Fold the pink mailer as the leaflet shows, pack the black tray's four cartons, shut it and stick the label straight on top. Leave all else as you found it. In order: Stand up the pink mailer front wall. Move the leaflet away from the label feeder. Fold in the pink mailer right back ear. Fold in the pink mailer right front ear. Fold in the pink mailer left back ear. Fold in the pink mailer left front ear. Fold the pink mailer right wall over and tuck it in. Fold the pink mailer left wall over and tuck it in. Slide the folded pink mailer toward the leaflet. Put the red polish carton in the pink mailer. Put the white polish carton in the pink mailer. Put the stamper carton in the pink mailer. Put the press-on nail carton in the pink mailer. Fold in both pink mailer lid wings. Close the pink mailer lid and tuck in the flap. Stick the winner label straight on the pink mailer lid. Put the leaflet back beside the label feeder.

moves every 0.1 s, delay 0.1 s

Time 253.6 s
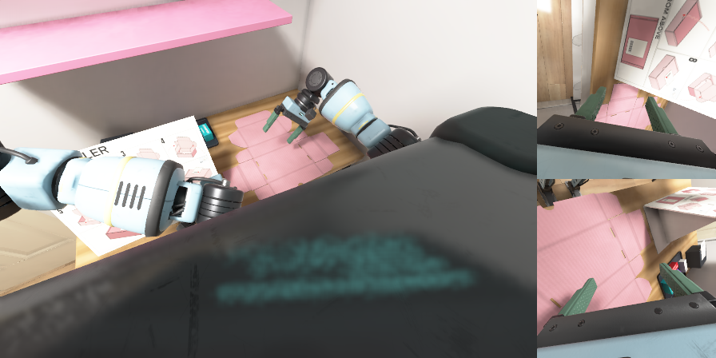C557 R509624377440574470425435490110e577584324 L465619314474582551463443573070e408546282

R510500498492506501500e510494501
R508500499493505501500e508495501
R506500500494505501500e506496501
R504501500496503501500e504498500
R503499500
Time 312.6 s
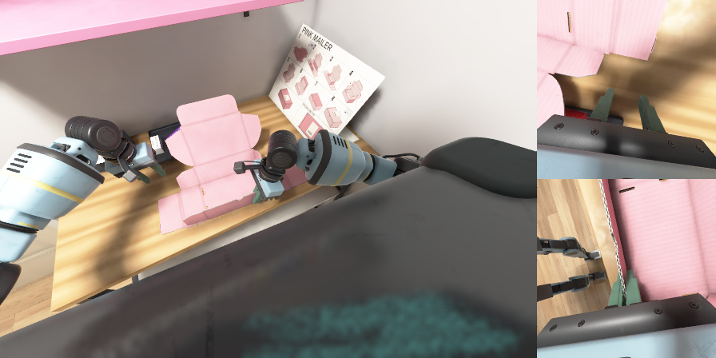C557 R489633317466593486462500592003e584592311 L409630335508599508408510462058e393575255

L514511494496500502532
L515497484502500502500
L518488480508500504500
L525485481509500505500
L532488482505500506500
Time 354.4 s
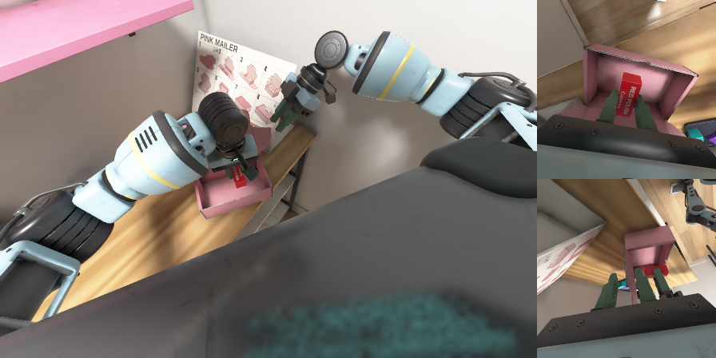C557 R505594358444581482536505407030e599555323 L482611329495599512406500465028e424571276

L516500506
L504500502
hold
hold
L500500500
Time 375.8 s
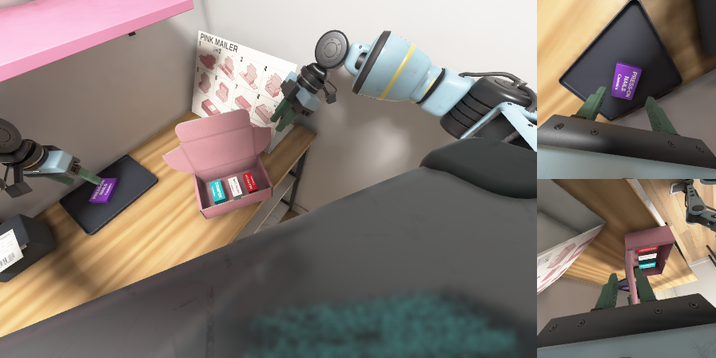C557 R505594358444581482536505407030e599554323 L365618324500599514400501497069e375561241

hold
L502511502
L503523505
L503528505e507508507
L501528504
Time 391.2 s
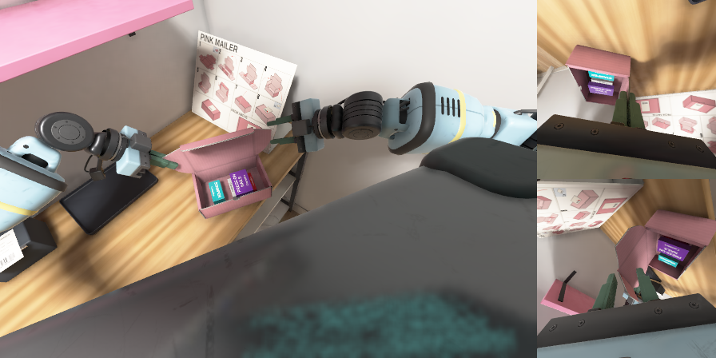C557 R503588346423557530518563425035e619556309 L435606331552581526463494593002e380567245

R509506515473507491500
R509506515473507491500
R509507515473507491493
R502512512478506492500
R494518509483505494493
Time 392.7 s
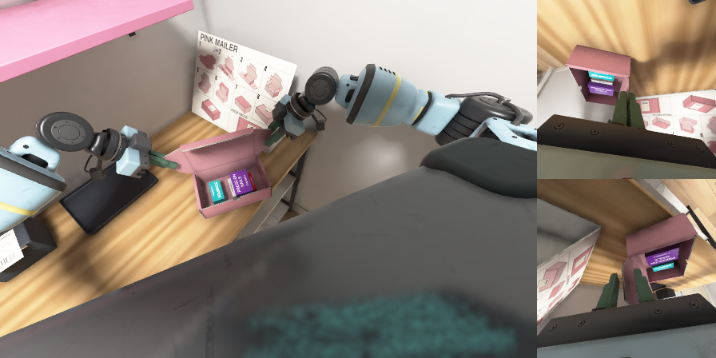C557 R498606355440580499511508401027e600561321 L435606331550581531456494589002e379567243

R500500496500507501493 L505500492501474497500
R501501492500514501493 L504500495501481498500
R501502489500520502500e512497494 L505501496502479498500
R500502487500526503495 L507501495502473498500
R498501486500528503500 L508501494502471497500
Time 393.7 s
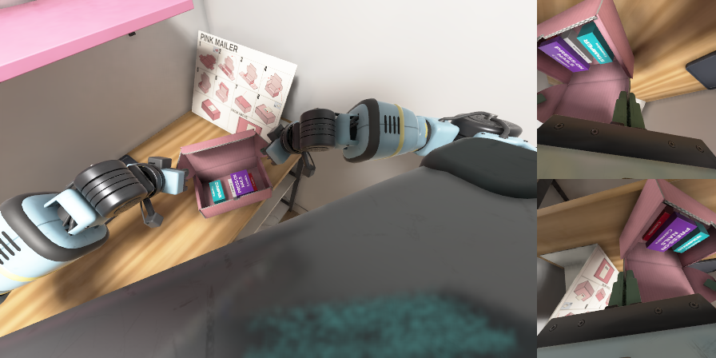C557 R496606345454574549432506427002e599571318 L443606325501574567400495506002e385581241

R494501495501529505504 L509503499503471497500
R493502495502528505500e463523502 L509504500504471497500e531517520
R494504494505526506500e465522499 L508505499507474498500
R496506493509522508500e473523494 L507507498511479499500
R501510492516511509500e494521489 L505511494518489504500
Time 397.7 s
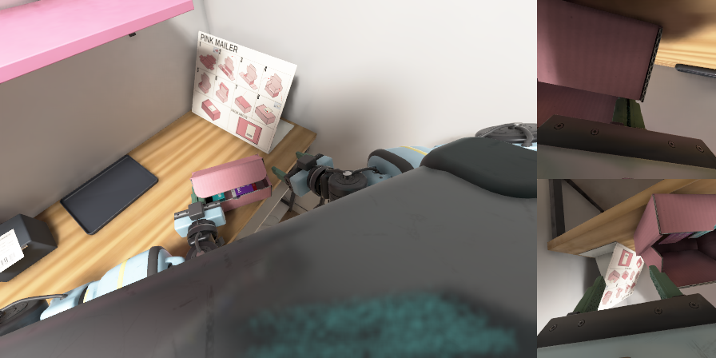C557 R513606337452556568422508438077e615563311 L449616319468515593405497468002e397597238

R497485510488485483500
R494483503490481482500
R492482497491479481500
R489482493492478481500
R488483491493477482500
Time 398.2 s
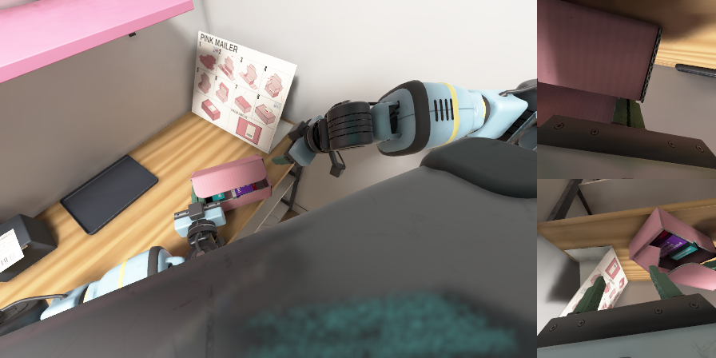C557 R509596338457581539453517413077e610548318 L449616319467515593405497467002e397597238

R489483491493477482500e475478518
R485486490493477481500e466479521
R479491488492477482500e456484522
R470499485490478483500e445489522
R461506483488479483500
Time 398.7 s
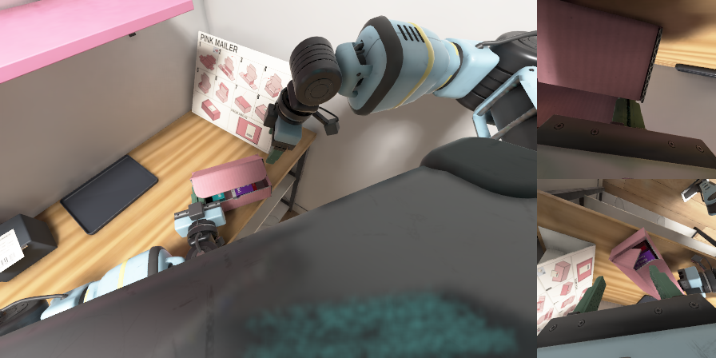C557 R498590332476597510501511401077e589539329 L449616320467515593405497467002e397597238

R456510482488479484500
R455511483488480485500
R461510485489482487500
R470507488492487490500
R483505493496492494500
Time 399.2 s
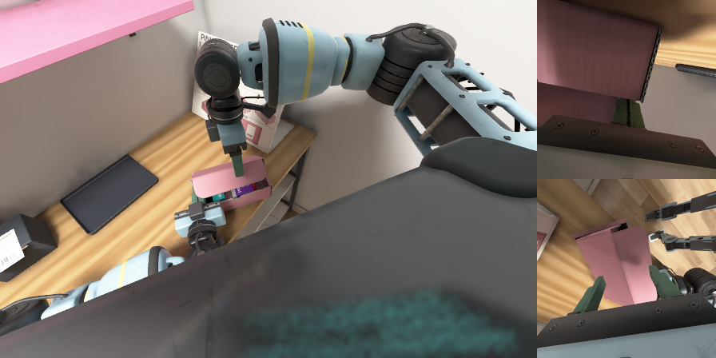C557 R477595324504599485534485407077e552540333 L449617320468515593405497468002e397597238

R494502498
R499501500
hold
L499501501499500500490
R500503501
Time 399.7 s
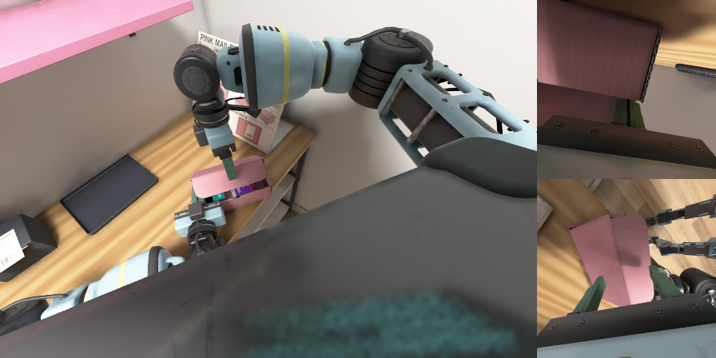C557 R475595323506599485537483408077e549541333 L449617320468515593405497468002e397597238

R500507500
R501510500
R501511500500501500494e500502501
R500511500
R500509501
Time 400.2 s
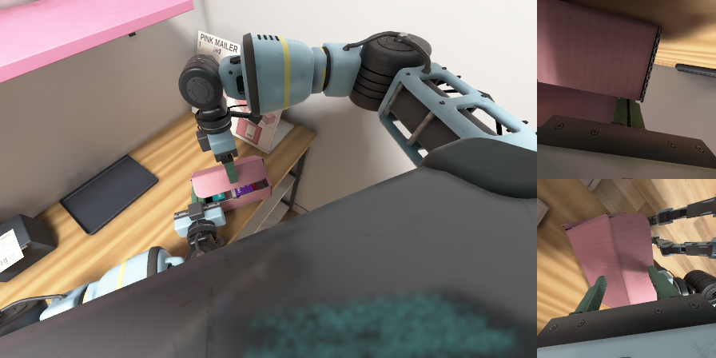C557 R475600322506599484536483408071e549542333 L449616319468515593405497468002e397597237

R500508501
R500509500500500500488
R499508501503500501500
R499507501508500503500 L500501500
R499508502512500505500
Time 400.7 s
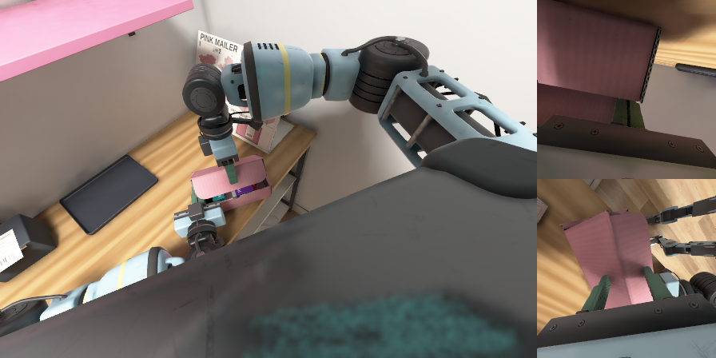C557 R475603323503600491536490407059e550543333 L449616319467515593405497468002e397597237

R499507502513500505485
R499506503513499505500
R499505502514499505500
R499505503514500505500
R498505505514500505500e501496500 L499500501498499500514
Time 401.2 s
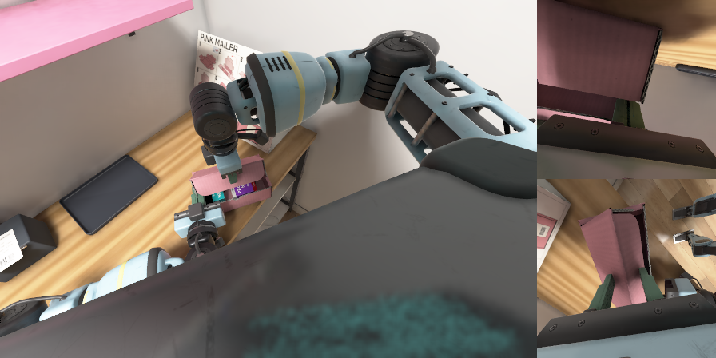C557 R475605325494598517536518408044e553541333 L449616319468515594405497468002e397597237

R498505504510500504497e500496500
R499503502505500502509e500499500
L502499500500500499500
hold
hold
hold
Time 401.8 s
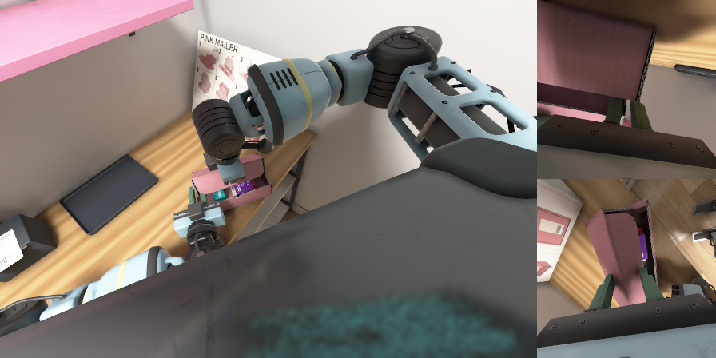C557 R474606326490596526535528411044e553540333 L449616319467516593406497467016e397597237

R500500500 L500500500
hold
hold
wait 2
R499502501 L500501501500500501500
R498503501499500500500 L501501499
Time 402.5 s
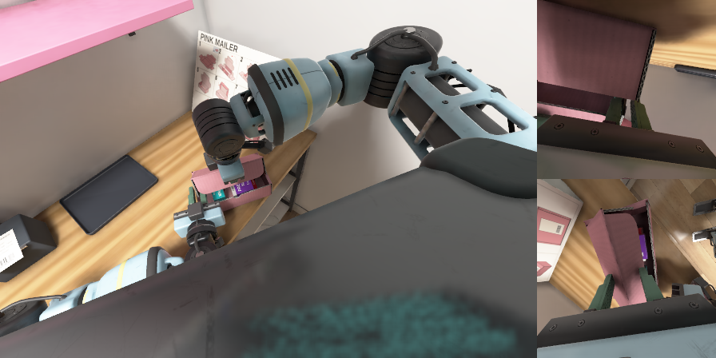C557 R474606326490596527535528411044e553540333 L449616319467516593406497467016e397597237

L505498489
L507495478
L502492470498501498500e492501488
L493492467495502497506e481493483
R499502501 L473493476491505499500e465478476
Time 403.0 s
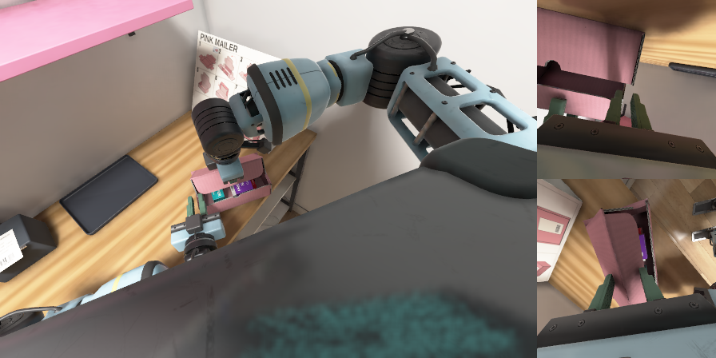C557 R474606325490596526535528410044e552541333 L449613307469520593405498469022e393597232

R501503501501501500500 L455494486488507504500e452462470
R502509497508501503500 L449496492488507514500e456458472
R503516494515500506500 L451498495490506525500e468462477
R504518493518500507500 L452499495492506530500e475466478
R503517494517500506500 L451498494492505530500e478467476
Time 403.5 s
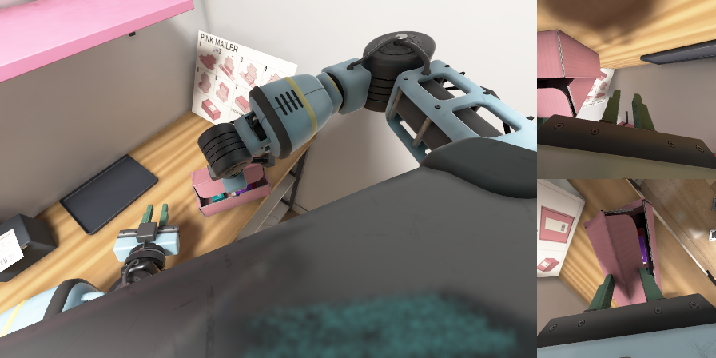C557 R475611324483588544532547417044e551543333 L424611302472529591409462484022e373577217

R502516495516500506500 L448497488490505528500e480465468
R501513497514500506500 L446496481488504525500e482462460
R501508498508500503500 L444496472487502521500e486461452
R500503498501500500504 L443495466486500517500e492461445
R502503496489501495500 L444494462486499514500e500463443
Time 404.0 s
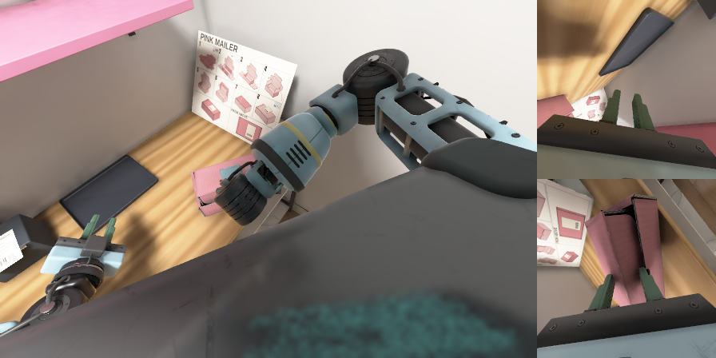C557 R476616322477577560528564428044e547548332 L393609289463536586434425503022e364556193

R503502493479500492516 L444494462486499513500
R503501494478500492500 L444495461486499513500
R502500494480500493500 L445493461486498513500
R501498495482500494500 L445493462486498513500
R501499495484500494500 L449495465487499512500e517480465
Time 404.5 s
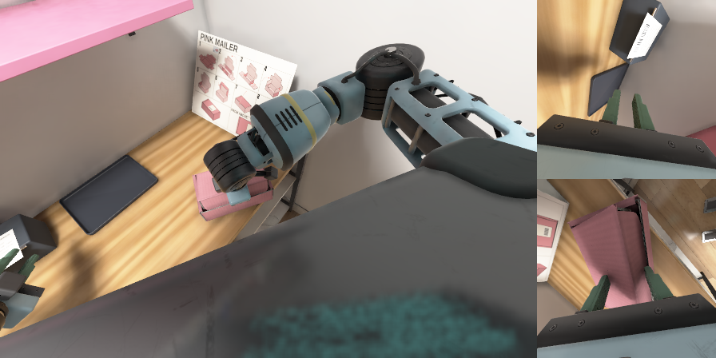C557 R477616319489595528534530411060e552546333 L363606267451547573454414524022e370538166

R502506495488500495500 L459496472490499509500e514487476
R502512496493500497500 L472497480493499506500
R501515497 L486499489
R501516498 L496500498499499501500
R500514500499500500500e499505499
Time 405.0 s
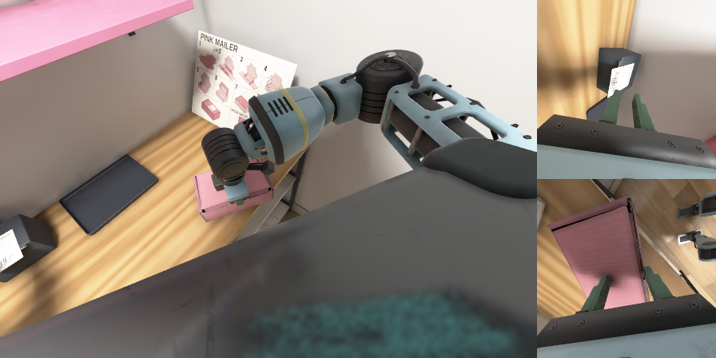C557 R477621317494598517535518408060e552549332 L350604258445550567463413533022e375533158

R500511500
R500507500
R500505500
R500496500
R501486501499501500480
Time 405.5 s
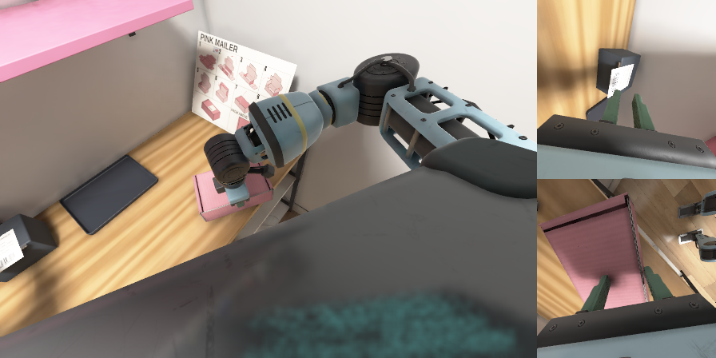C557 R477622317494598517535518408060e552549332 L350605258445550567462414533022e375534158

R505475507498505501500 L500499500
R511472514496511501500
R517479522493518502500
R522489529491523503500e533495501
R525493532491525504500
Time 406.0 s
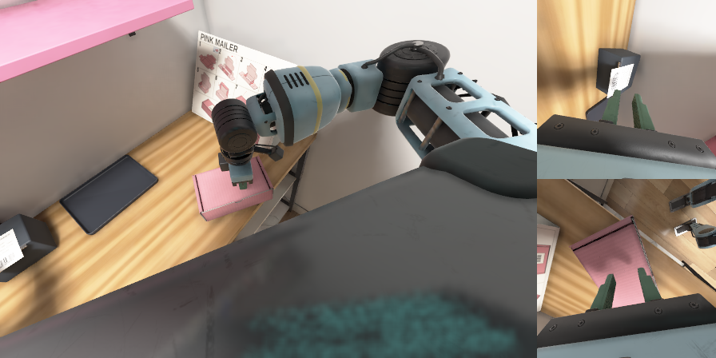C557 R485611326494599508509509401040e564544333 L350604258445550567462413533022e375534158

R525492532491525504500
R525493531491525503500
R523493530492523503500
R518494524493519503500
R513496516495513502500
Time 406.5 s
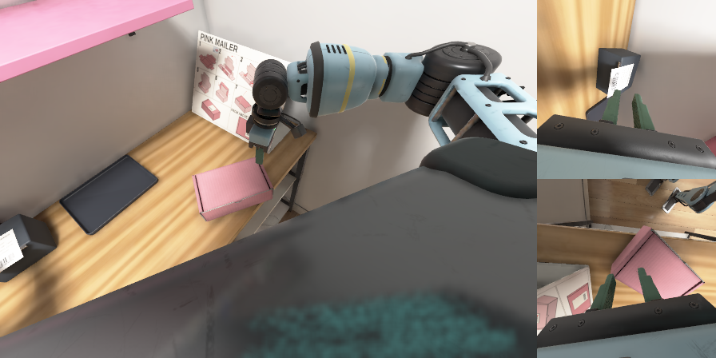C557 R497607343488599496466492406040e580545331 L350604258445550567462413533022e375534158

R506498508498507501500
R502500503
hold
hold
hold
L501506501505500506500
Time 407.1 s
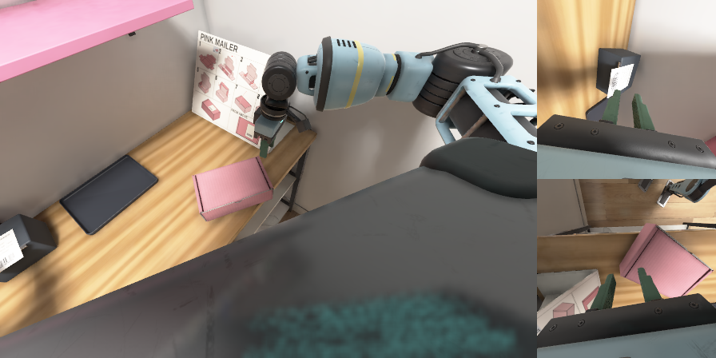C557 R499606345487599495460490409040e581545331 L350604258445550567462413533022e375534158

L503512503510501511500
L504517505513501515500
L503520506515500517500
L501522509516501517500
L495525513515501516500
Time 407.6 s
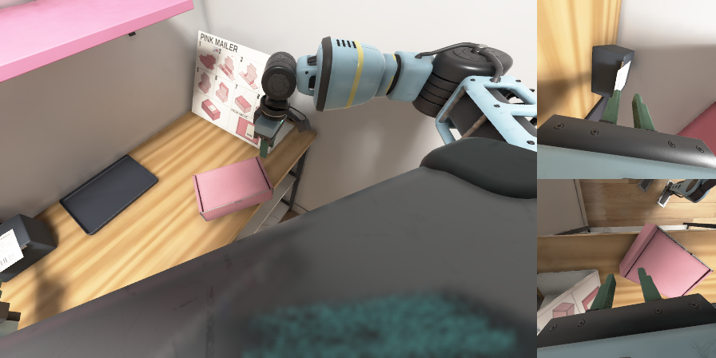C557 R499606345487599495460490409040e581545331 L351614261437515576489401510022e367546174

L490520516511500512500
L487510517505500506500
L489502513501500501478
L495499506500499500500
hold
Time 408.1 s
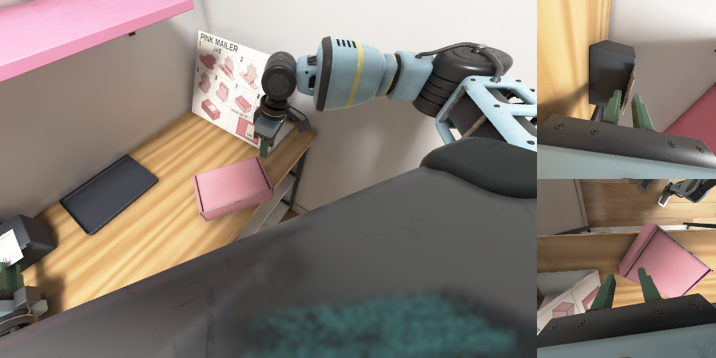C557 R499606345487599495460490409040e581545331 L346619268436500577500400500005e365555187

hold
hold
hold
L502491498
L506481497
L515475498500501499500
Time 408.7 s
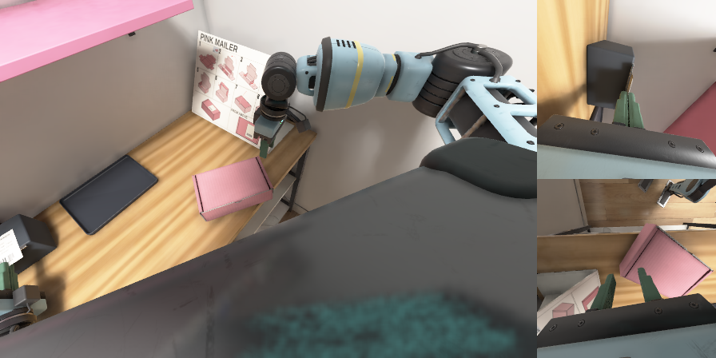C557 R499606345487599495460490409040e582545331 L346616268436500577501400500000e365553183

L523476502500503500500
L536485511500504500500
L548495519500505500500
L554499523500506500500e496515528
L555500523500506500500
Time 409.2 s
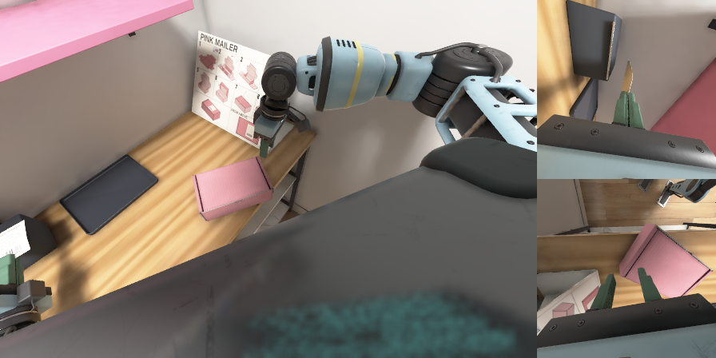C557 R499606345487599495460490409040e581545331 L366608273441501581500400500000e365555187

L554500523500506500500
L555501523499507500500
L556500524499507500500e506524540
R500500500499501500500 L556501523500506499500e509525543
R498501500499505499500 L555500523500506499500e513526543
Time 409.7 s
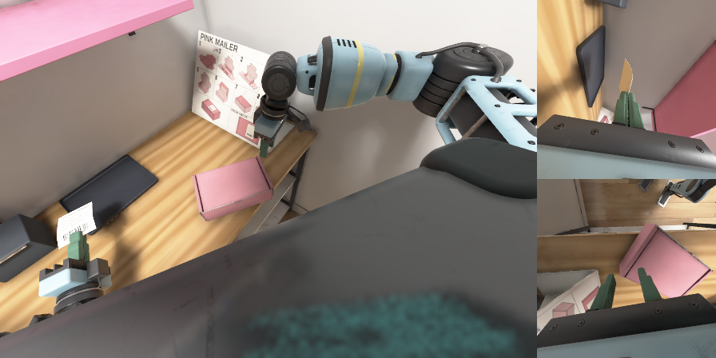C557 R499606345487599495460490409040e581545331 L396608286452501588500400501000e367568208

R496502500500511498500e493496502 L555500523500506500500e517526542
R495502500500518496500 L555501523500507500500e521525542
R493501500500523496500 L555501523499507500500e525523541
R492503500500526495500 L555501523499506500500e528523540
R492502501500526495500 L555500523500506499500e531521538
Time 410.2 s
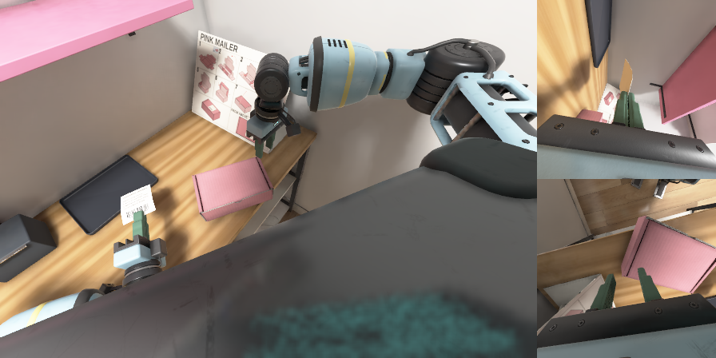C557 R496607345492600498434493426040e575544332 L427609299462502593500400502000e380581231

R492502500500526496500 L556500523500506499500e534519537
R492502500500525496500 L555500523499506500500e535516534
R494502500500520496500 L556500523499507500500e537514532
R496501500500514497500 L555501522499507500500e538512529
R498500499500507499500 L554503522500505499500e541511526
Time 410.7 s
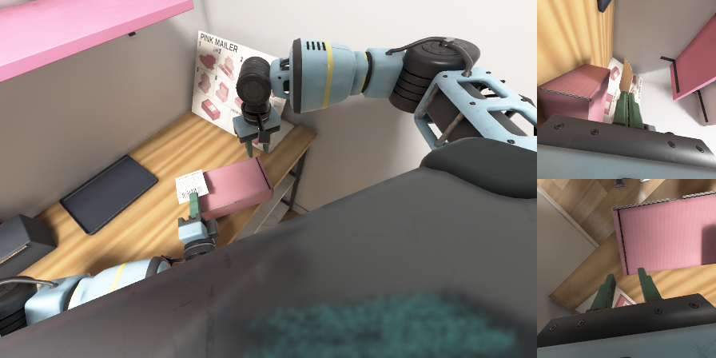C557 R492608345500600500408500461040e568543333 L458609312474503596499400503000e400590250

L551506520500503499500e543511522
L541506516500502500500e536509515
R500501500 L528506511e526507509
L514504505
L505502501
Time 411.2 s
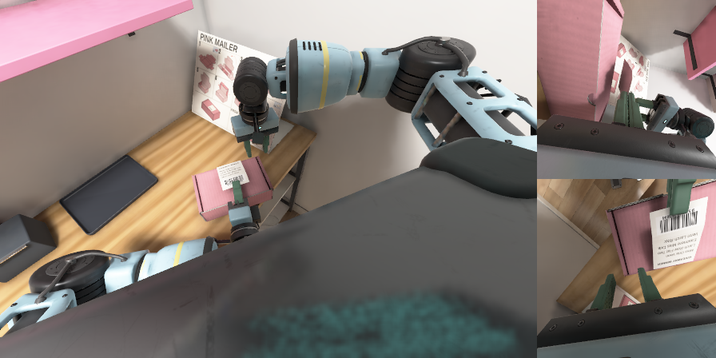C557 R492608345500600500407500464040e568544333 L480612321477503597499400503000e418595258

L500500500
hold
hold
R493503497 L501506499494500498500
R484506493 L502512499490501496500
R473509489 L501514499493501497500
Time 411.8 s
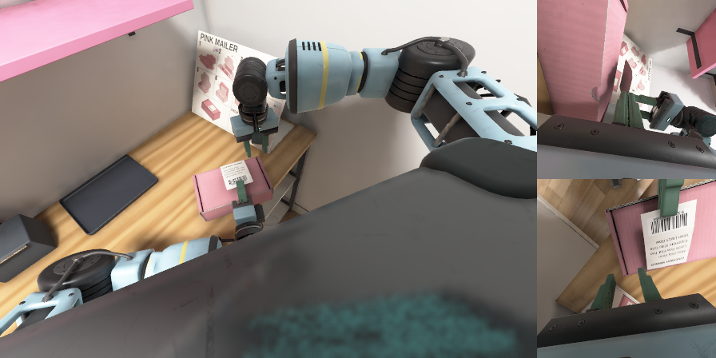C557 R490609344500600500407500464040e564544333 L480614321478509597497400509000e417596257

R467511486 L499512499497500499500
R468514486 L500508500
R474516489 L500503500
R484517493
R494516497
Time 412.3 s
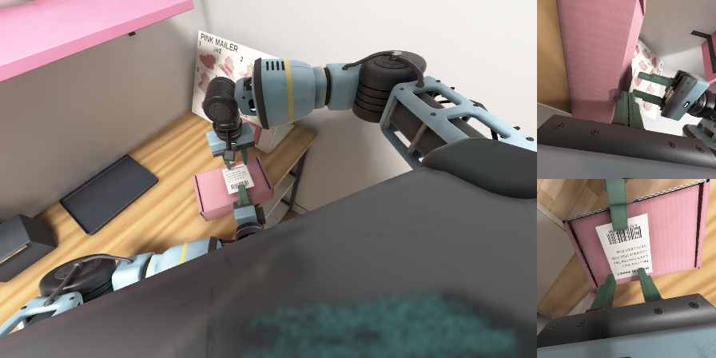C557 R474616337500600500407500464040e550550332 L481618320479514597495401513000e418597256

R499513500e498504499
R500509500e499501500
R500506500
L500500500500500500510
L500499500
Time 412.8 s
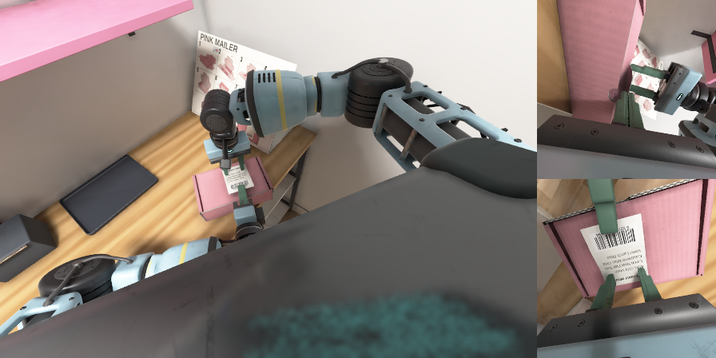C557 R473620337500600500407500464040e549551332 L480618321479514597496401513002e417597256

L500500500
L500500500
L501499499
L502498491e501499500
L504497483e501502498
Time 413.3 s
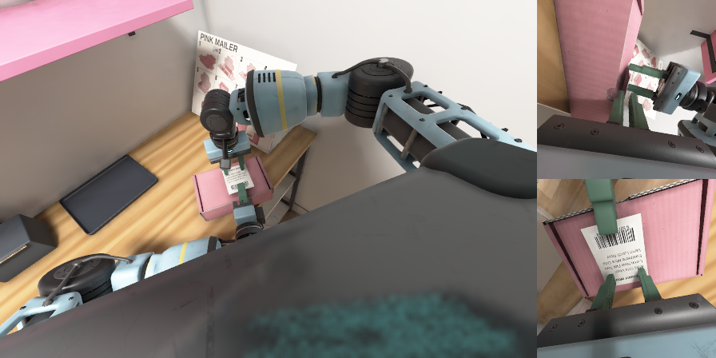C557 R473620337500600500407500464040e549551332 L481617320478514597496401513010e418597256

L505497478e502508492
L505500476499500499500e503516484
L502510484495500498500e502514483
R501505499 L500520495491500497500e500509489
R503506493 L498520504492500497500e499503495
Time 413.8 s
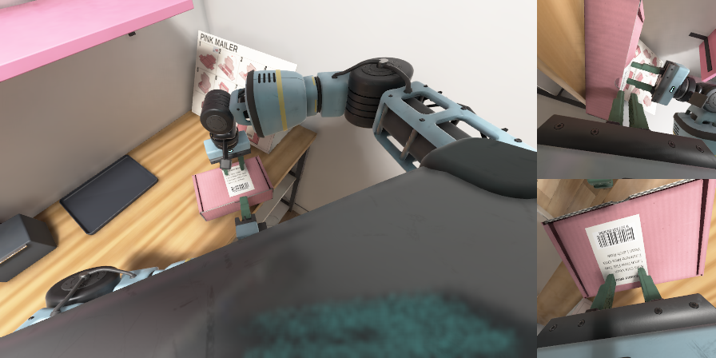C557 R473620337500600500407500464040e549551332 L483619310479520596493402519010e418602250

R506506486 L497515508494500497500
R508506481 L498506506
R508506479
R508506479
R508506478
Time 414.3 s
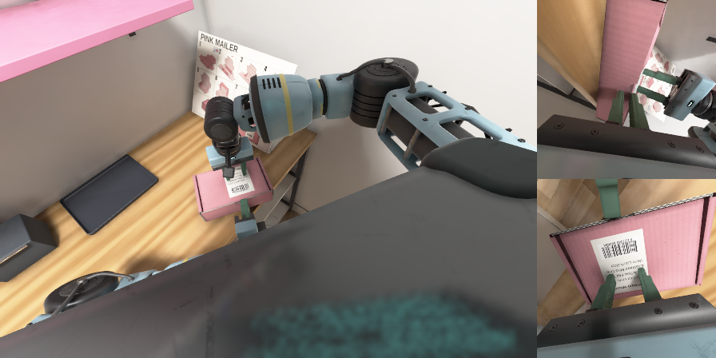C557 R476621331499600502407500464040e553551332 L483624311480526594490404525011e418603249

R509506478
R509506478
R509506479
R508506480
R506506486
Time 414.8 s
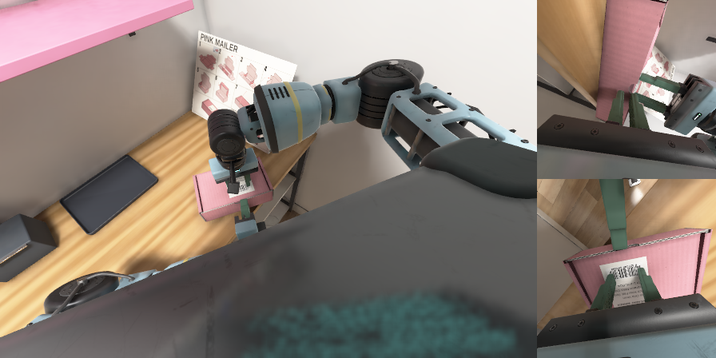C557 R479621321499600502407500464040e555552332 L483624311480526594490404525011e418603249

hold
hold
R502505497
hold
hold
R502494498e501494501
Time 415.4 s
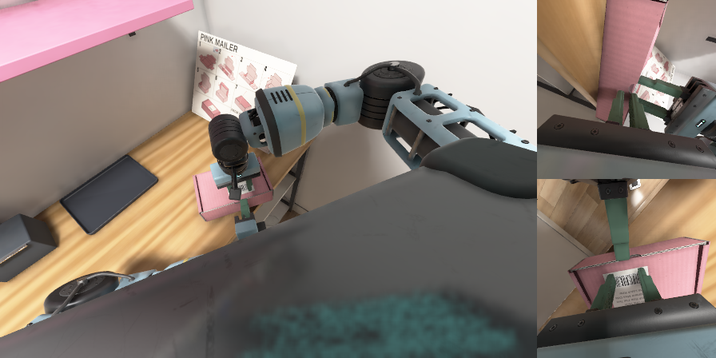C557 R480621319500600501407500464040e555552333 L483624311480526594490404525011e418603249

R503482499498501500490e504487502 L498503504
R510471507499501500500 L496503508
R520470514 L494503513
R530475521 L494501515
R538480526 L495501515
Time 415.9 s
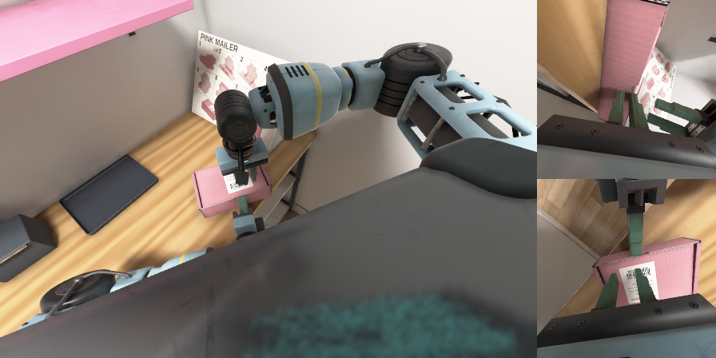C557 R489608324500600500406500465030e565544333 L480624316480527594490404525010e417601250

R541483527 L495501514
R539484527e540489494 L495500512
R531488522e530490494 L495498499
R522492516 L494495484500500500530
R512496507 L491492469500501500500e484499490
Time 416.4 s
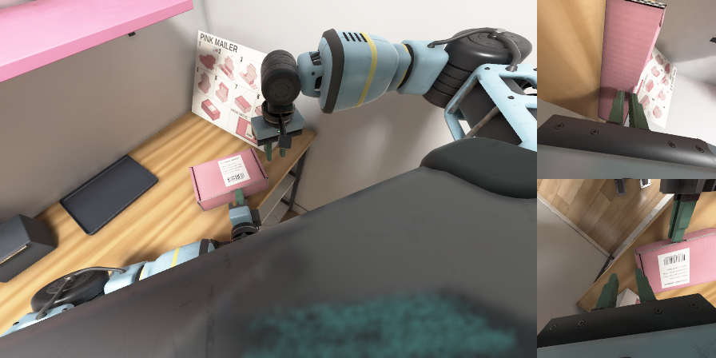C557 R507600337500600499406500465030e584540330 L477623317480527594490404526017e414600249

L486488462502504500500e475496486
L477488465504510501500e458488479
L470491469506515501500e444477473
L466491472507518501500e439466467
L465491472507519501500e441460461
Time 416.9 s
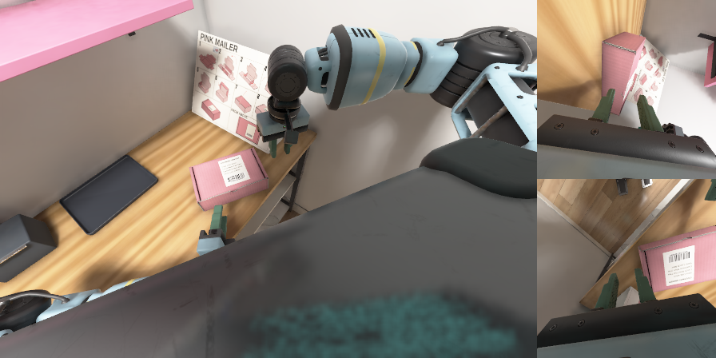C557 R508600337500600500406500465030e585539330 L464617298500520598496402520040e390591237

L466491473508519501500e447456456
L468491474507518501500
L474493479505514500500
L482496485504510500500e483479461
L491498493502506501500e492491476
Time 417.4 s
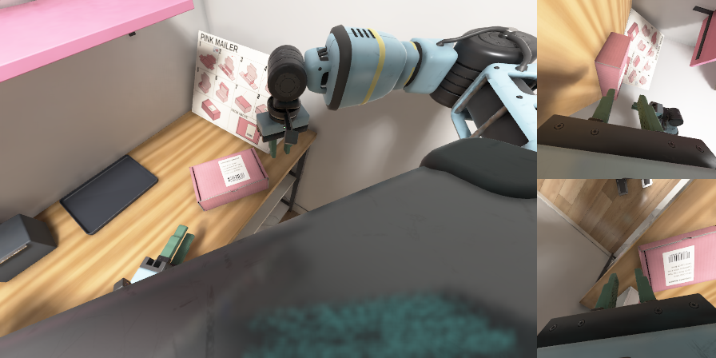C557 R508600337500600500406500465030e585540330 L449613286528509596501400509040e369571213

L496500498
hold
hold
hold
B500500501
B498498508
